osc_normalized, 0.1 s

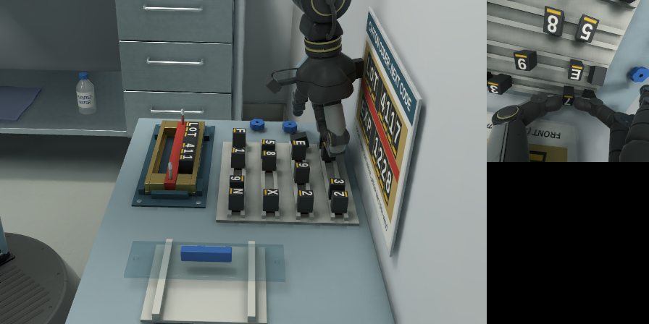R 823 383 43, 11 11 -99, -74 68 0, 17, tips 0 -21 158, 30 124 157, 0 19 160, -30 122 159. Base. Camera 1296 -446 572, -54 66 -52, 77 64 2

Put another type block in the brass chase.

[0.000, 0.000, -0.002, 0.000, 0.000, 0.000, 0.77, 0.000, 0.007, 0.000, 0.000, 0.000, 0.000, 0.000, 0.000, 0.000, 0.000, 0.000, 0.000, 0.000, 0.000, 0.000]
